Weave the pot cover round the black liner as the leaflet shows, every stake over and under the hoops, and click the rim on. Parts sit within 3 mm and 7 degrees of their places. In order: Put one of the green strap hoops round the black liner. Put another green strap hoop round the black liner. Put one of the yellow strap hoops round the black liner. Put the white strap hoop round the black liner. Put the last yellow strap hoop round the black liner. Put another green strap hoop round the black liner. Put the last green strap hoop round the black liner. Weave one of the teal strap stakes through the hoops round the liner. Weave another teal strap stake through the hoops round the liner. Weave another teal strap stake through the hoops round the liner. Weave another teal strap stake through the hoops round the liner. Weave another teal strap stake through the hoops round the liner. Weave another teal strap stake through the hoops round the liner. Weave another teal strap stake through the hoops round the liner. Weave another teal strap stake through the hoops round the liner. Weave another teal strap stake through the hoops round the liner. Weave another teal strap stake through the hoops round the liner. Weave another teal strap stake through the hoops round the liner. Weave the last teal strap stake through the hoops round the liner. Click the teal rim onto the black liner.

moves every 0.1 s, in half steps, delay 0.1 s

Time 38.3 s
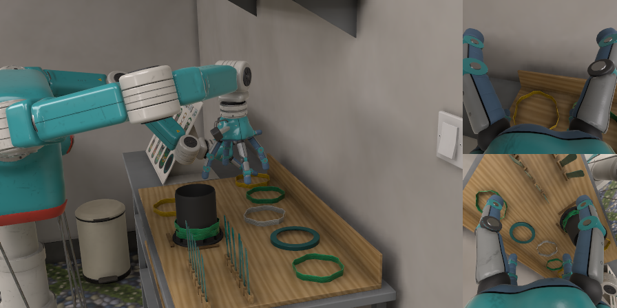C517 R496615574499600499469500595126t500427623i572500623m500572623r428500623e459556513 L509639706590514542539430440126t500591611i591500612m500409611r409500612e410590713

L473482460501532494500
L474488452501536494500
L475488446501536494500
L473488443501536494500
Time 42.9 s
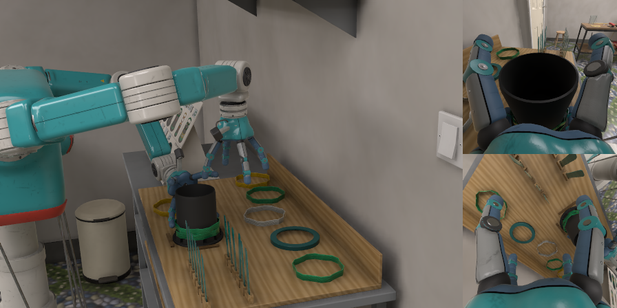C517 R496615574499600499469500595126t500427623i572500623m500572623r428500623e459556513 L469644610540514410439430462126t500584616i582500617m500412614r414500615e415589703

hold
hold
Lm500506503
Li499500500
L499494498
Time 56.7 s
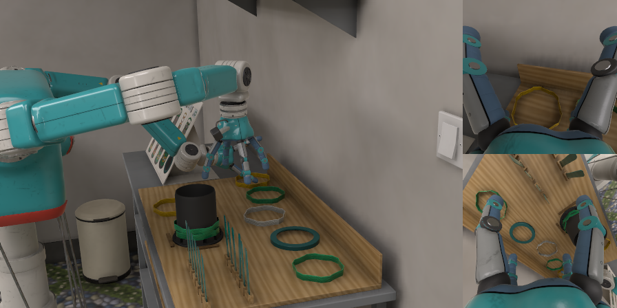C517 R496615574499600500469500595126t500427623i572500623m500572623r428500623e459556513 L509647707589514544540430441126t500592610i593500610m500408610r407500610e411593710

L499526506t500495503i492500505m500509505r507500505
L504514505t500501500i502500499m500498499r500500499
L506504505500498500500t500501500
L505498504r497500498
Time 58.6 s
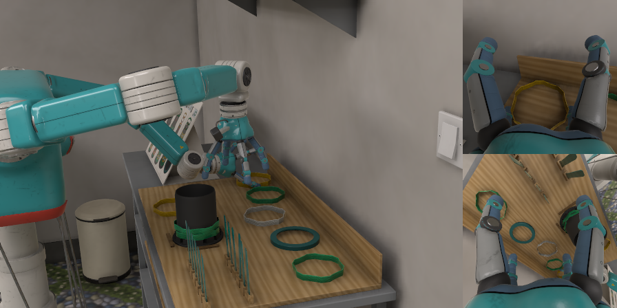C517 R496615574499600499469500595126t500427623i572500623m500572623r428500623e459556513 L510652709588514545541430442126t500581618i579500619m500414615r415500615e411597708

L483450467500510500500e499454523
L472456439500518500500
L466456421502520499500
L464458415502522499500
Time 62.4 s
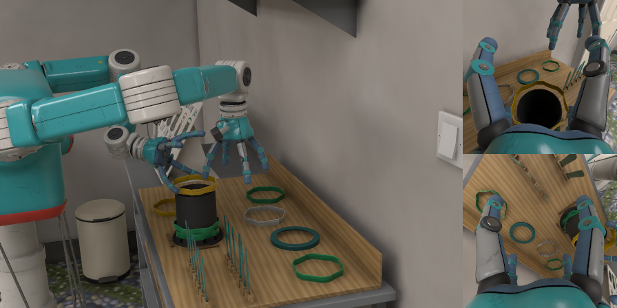C517 R496615574499600499469500595126t500427623i572500623m500572623r428500623e459556513 L468619610589515458479430432126t500581618i579500619m500414615r415500615e420572694

L497522500
L497526500
L500536500
L500546500
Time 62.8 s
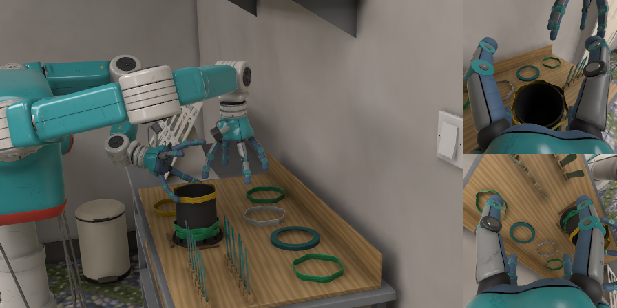C517 R496615574499600499469500595126t500427623i572500623m500572623r428500623e459556513 L469625610589515458479430432126t500581618i579500619m500414615r415500615e420576693

L497554500
L497554500e501536487
L497544500e499532488
L499530498
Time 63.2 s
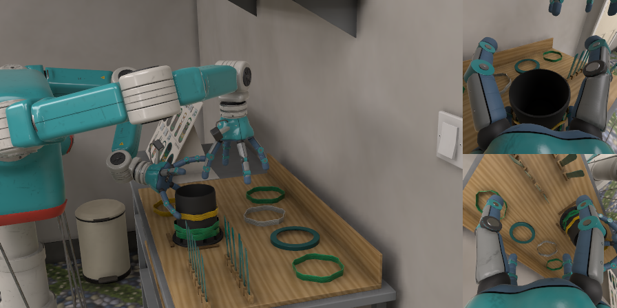C517 R496615574499600499469500595126t500427623i572500623m500572623r428500623e459556513 L469637610589515458479430432126t500581618i579500619m500414615r415500615e420585691

L498516501
L497504500
hold
hold
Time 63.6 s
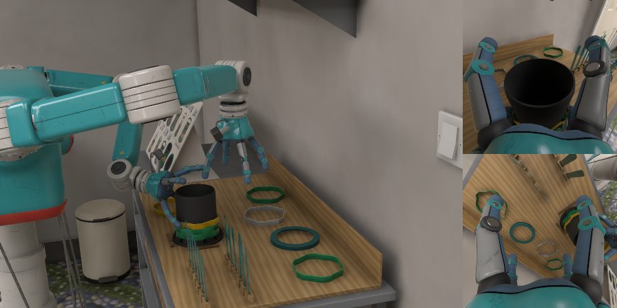C517 R496615574499600499469500595126t500427623i572500623m500572623r428500623e459556513 L469641610589515458479430432126t500581618i579500619m500414615r415500615e420589690

L497496500
L499494498t500503498i504500498m500503502r502500501
L500492500t500509494i511500494m500496498r495500497
Lt500512492i515500491m500492495r492500495
Lt500510493i512500492m500492494r492500494
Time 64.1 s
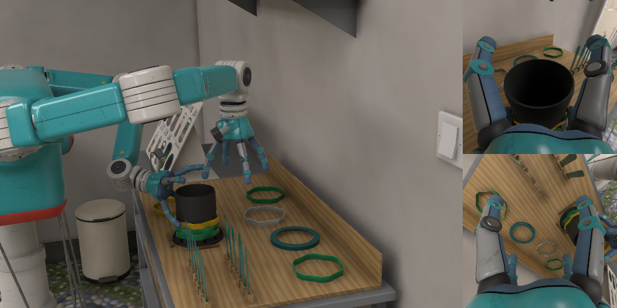C517 R496615574499600499469500595126t500427623i572500623m500572623r428500623e459556513 L469641610589515458479430432126t500584616i582500617m500413615r414500615e420588690

L497496500
Lm500498498
Lr499500499
hold
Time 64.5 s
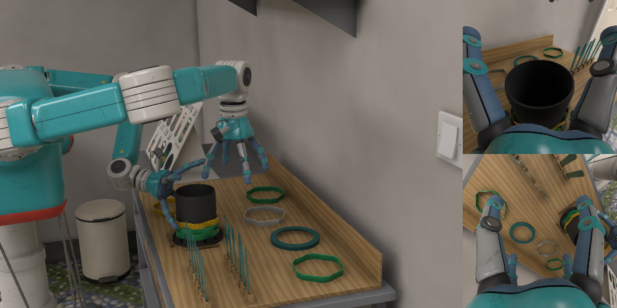C517 R496615574499600499469500595126t500427623i572500623m500572623r428500623e459556513 L469640610589515458479430432126t500594609i594500610m500406609r407500610e420588690

hold
L485492506
L471484514
L467470527
L471460541
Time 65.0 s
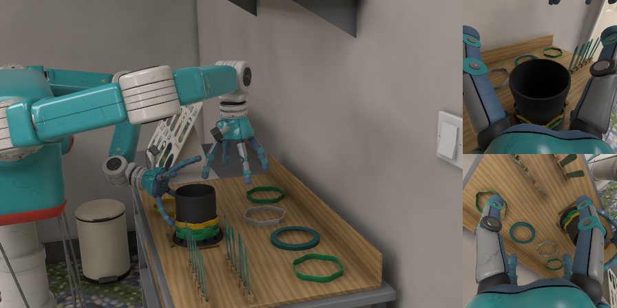C517 R496615574499600500469500595126t500427623i572500623m500572623r428500623e459556513 L465638612589515458479430432126t500594609i594500610m500406609r407500610e419587692

L483464567
L494470589
L499472600e462452580
L499472600
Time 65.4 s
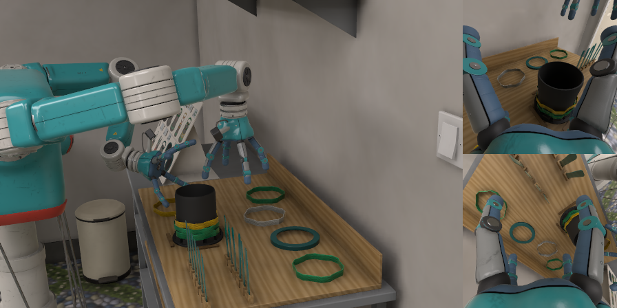C517 R496615574499600500469500595126t500427623i572500623m500572623r428500623e459556513 L462631629590515458479430432126t500594609i594500610m500406609r407500610e415579706

L497472594
L497476587499500498500
L498480568
L499486546
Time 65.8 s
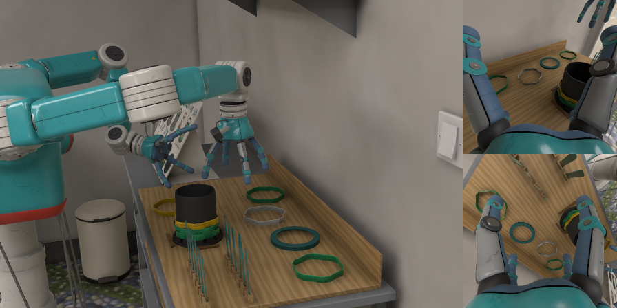C517 R496615574499600499469500595126t500427623i572500623m500572623r428500623e459556513 L462626649590514458479430432126t500594609i594500610m500406609r407500610e404570722

L499492523
hold
hold
hold
hold
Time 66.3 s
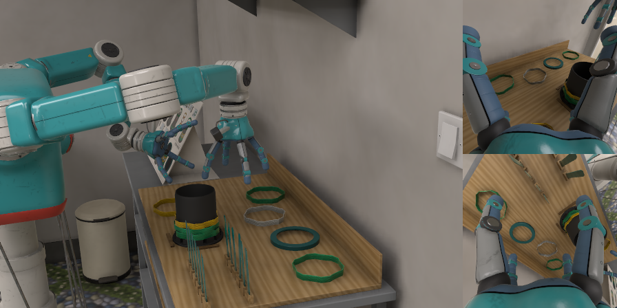C517 R496615574499600499469500595126t500427623i572500623m500572623r428500623e459556513 L463625653590514458479430432126t500594609i594500610m500406609r407500610e400568727

L499496498
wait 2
B505500500
B517500500
L503500500 B529500500
B533500500
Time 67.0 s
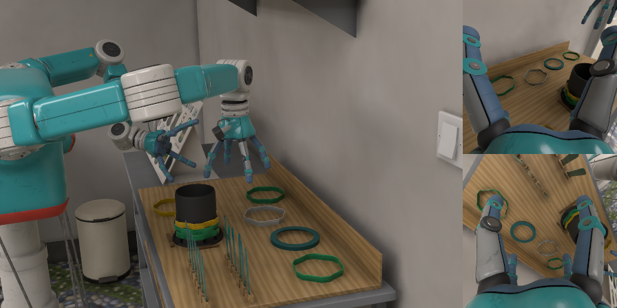C517 R498614575500600500469500595126t500427623i572500623m500572623r428500623e462556514 L465624654590514458479430432126t500594609i594500610m500406609r407500610e404568728

B529500501
B516500501
hold
hold
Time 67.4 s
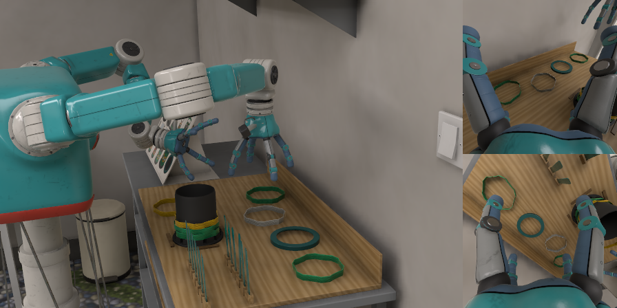C517 R511615579499600499469500595126t500427623i572500623m500572623r428500623e473556517 L477625658589514458479430432126t500594609i594500610m500406609r407500610e414568732

hold
L506500501
hold
hold
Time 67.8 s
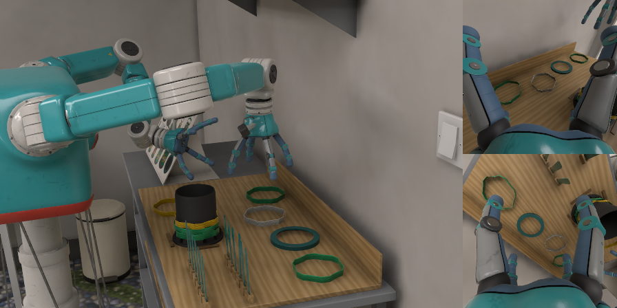C517 R511615579499600499469500595126t500427623i572500623m500572623r428500623e473556517 L477625658590514458479430432126t500594609i594500610m500406609r407500610e414568732

hold
hold
hold
Rt500496498i504500498m500504498r496500498
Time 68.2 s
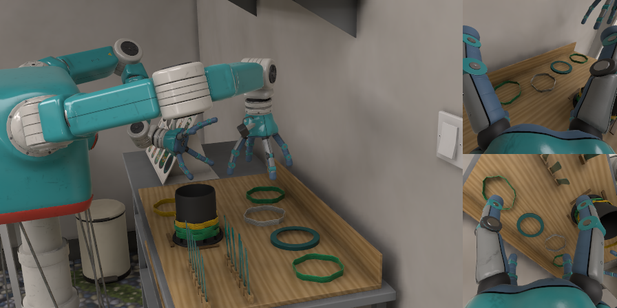C517 R510615579499600499469500595126t500427623i572500623m500572623r428500623e473556517 L477625658590514458479430432126t500594609i594500610m500406609r407500610e414568732

Rt500485492i515500492m500515492r485500492
Rt500475483i526500483m500526483r474500483
Rt500473479i528500478m500528478r472500478
Rt500481482i521500481m500521481r479500481
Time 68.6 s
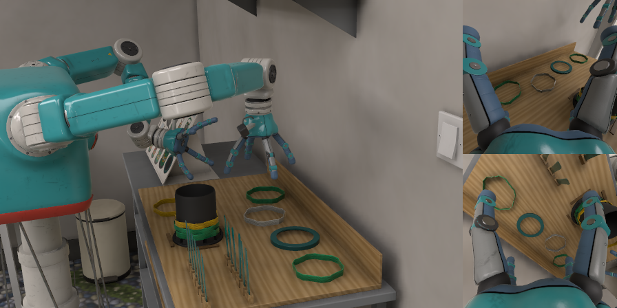C517 R510615579499600499469500595126t500414616i584500617m500584617r416500617e473556517 L477625658590514458479430432126t500594609i594500610m500406609r407500610e414568732

Rt500490490
Rt500496495
hold
Rt500500501i500500499m500501500r500500499 L499498498t500501499i498500501m500502501r502500501
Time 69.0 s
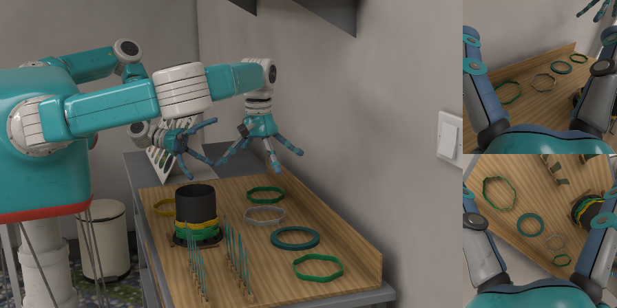C517 R510615579499600499469500595126t500396600i602500602m500602602r398500602e473556517 L477625658590514458479430432126t500594609i594500610m500406609r407500610e414568732

R500502493500494500500t500511509i491500508m500491508r509500508 L510502493500504500500t500498501i497500502m500503502
R504510485500486500500i490500508m500489509r510500508 L527510485500508500500
R512518479500480503500t500511508i493500505m500487509r507500505 L547518476500512500500t500497502
R518520477501474504500t500510507i498500500m500487509r502500500 L559526469500516500500t500498502i494500504m500506504r505500504
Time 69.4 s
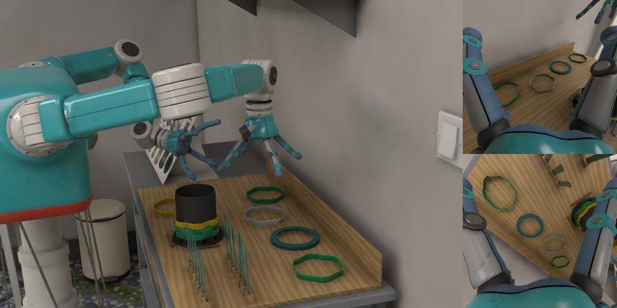C517 R511616577499600499464500593126t500404607i595500610m500597608r405500610e473557516 L480626656588514455477430433126t500593609i592500611m500408611r409500611e416569730

R520522480501468504500t500508506i502500497m500488508r498500497 L568530465500518500500i499500500m500501500r499500500
R523520483501466502500t500506505i513500487m500488509r487500487 L573530464500520500500
R523518488501468502500t500511508i514500486m500488508r486500486 L574532463500520500500r498500498e531542457
R524514489501468504500t500511508i513500487m500489506r487500487 L573532461500520500500i502500499e532544449
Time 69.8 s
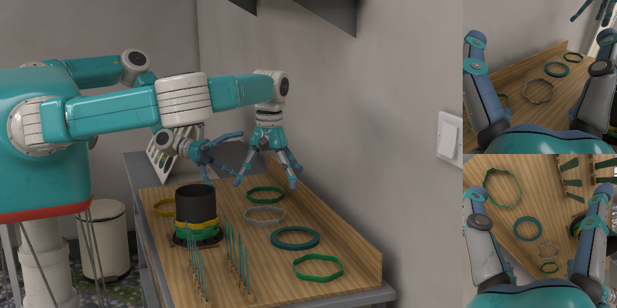C517 R515621573496600500444498583126t500414614i592500613m500583617r408500613e473560516 L495633648581514443468430437126t500591611i589500612m500411612r410500612e422576723

R522514489501468504500t500512507m500493504 L568530465500518500500
R517512490502470503500t500502500i501500499m500492503r499500499 L562528469502516499500
R511508492501478502500t500500499i501500499m500499501r499500499 L541526478502510499500
R508506494500484500500t500502501i491500508m500499500r509500508 L521524487500504500500
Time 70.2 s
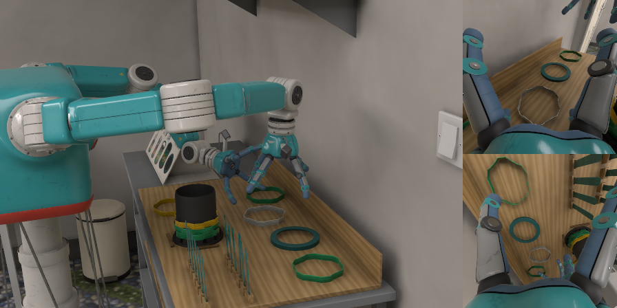C517 R520625571493600500426495567126t500426622i603500602m500573623r397500602e475563518 L510641640572514432459430442126t500591611i591500611m500410612r410500612e428586712

R504502495500492500500i489500508r511500508 L508516497500502500500
Ri488500508r511500508
R499496498500500500500i488500508r511500508
Ri488500508r512500508
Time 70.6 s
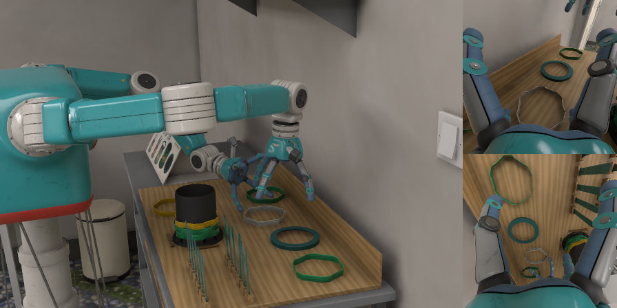C517 R522626570492600499421494561126t500427623i592500611m500572623r408500611e475564518 L513645638571514431457430443126t500591611i591500611m500410612r410500612e429590707

Ri488500508r511500507
Ri489500507r514500508
Rt500501500i492500505m500499500r509500505
Rt500511503i489500504m500484504r513500505
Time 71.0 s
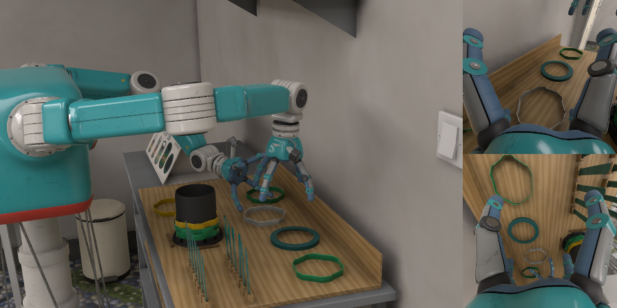C517 R522626570492600499421494561126t500428623i579500619m500572623r420500619e475564519 L513645638571514431457430443126t500591611i591500611m500410612r410500612e429590707

R497498500t500501500i503500499m500501500r498500499
R500500497500494500500t500498499i499500500m500501500r503500502 L499506498
R504506492501486502500t500494498i500500501m500508498r499500501 L501522494
R507508490501484502500 L501530492
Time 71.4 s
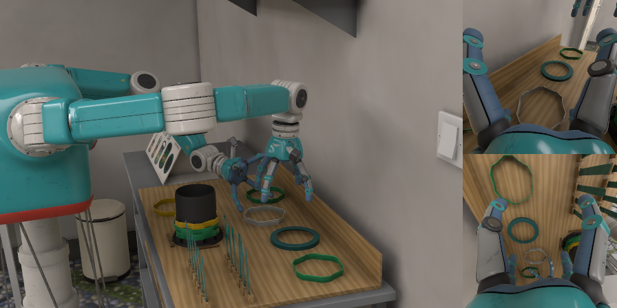C517 R522626569492600499420494560124t500431624i575500621m500568625r426500622e475565519 L513645638571514431457430442126t500591611i591500611m500410612r410500612e429591707

R507508490501484502500 L501526494
R504504492501488502500r501500500 L502518493
L506510491
L507500492
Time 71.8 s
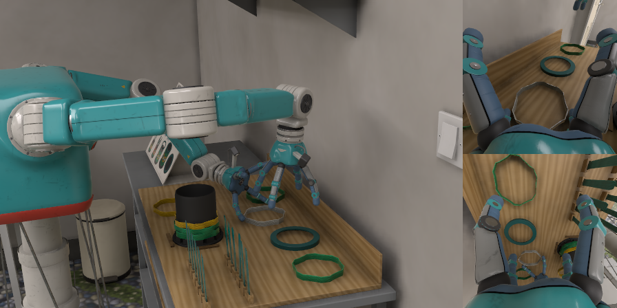C517 R524628567491600499414492550126t500428623i573500623m500572624r427500623e476566519 L513651637571514431457430443126t500591611i591500611m500410612r410500612e429596703

hold
hold
R499498498 L497498500t500498502m500501501r501500501
R502504493500494500500 Lt500494505i491500506m500505504r505500504
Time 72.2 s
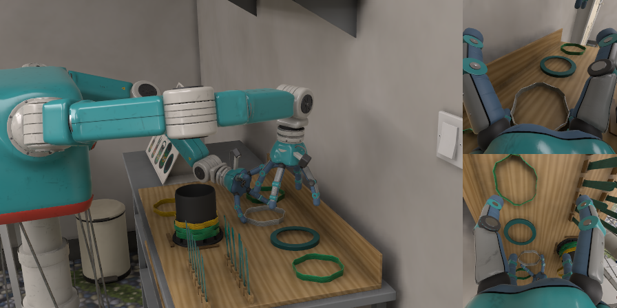C517 R524629567491600499414492550126t500428623i572500623m500572624r428500623e476566519 L514652636571514431457430443126t500591611i591500611m500410612r410500612e430597701

R506510488500486500500 L499500498t500493505i490500507
R509516486501478502500 L499502498t500492505m500505503r505500503
R513520481501472502500 Lt500497502i497500502m500501501r501500501
R515526477503470500500 L498500501t500496502i497500501m500506503r506500503
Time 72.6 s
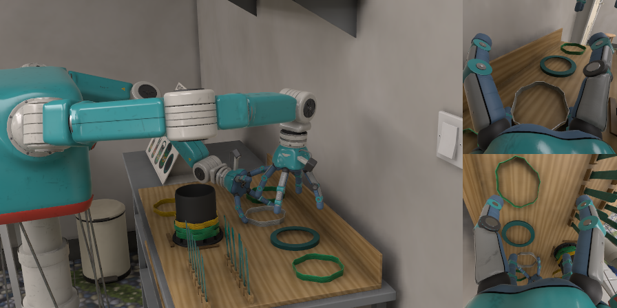C517 R525631565490600499409492541126t500428623i572500623m500572624r428500623e476568519 L514652635571514431457430443126t500584616i583500617m500413614r413500614e430597701

R518532474504468499500 Lt500497501i497500501
R521536475503468498500 Lm500506503
R525540477502468496500 Lt500498501r505500503
R530542480502468493500 Lr505500503
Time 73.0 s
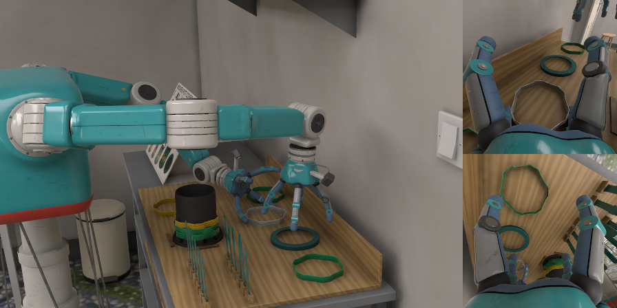C517 R529639560490600499402491518126t500428623i572500623m500572624r428500623e476572519 L514653636571514431457430442126t500580618i580500618m500415615r414500615e430597701

R534546482503470490500 L499494498
R536546488503472490500 L498474497
R534544495503476490500 L495448496500502500500
R523540498502484493500 L484424492e501440532
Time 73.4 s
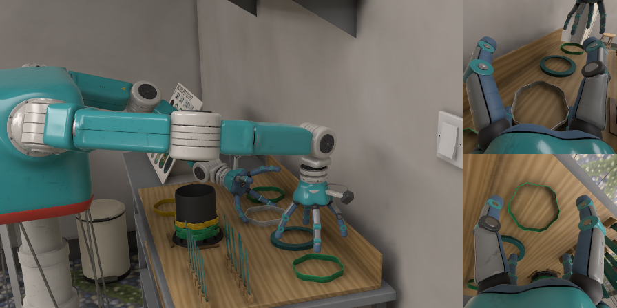C517 R537649556496600499400496495126t500428623i572500623m500572624r428500623e477579522 L514651635571514431458430442126t500579619i580500618m500415615r414500615e430596702

R512532499501492494500 L471408484500504500500
R503516500 L463402477
R500502500 L461404477500506500500e489430533
L453414473500508500500e493432520
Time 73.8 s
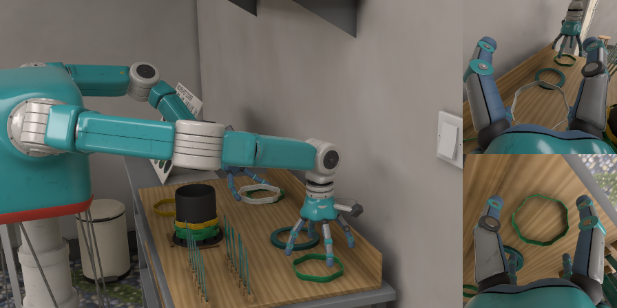C517 R541657556500600500401500486126t500428623i572500623m500572624r428500623e478583525 L509633633569514429457430443126t500579619i580500618m500415615r414500615e429582710

Re500498500 L443428467499508498500e492436513
L434448461499508498500e494444505
L426464457500508500500
L416480450500510500500
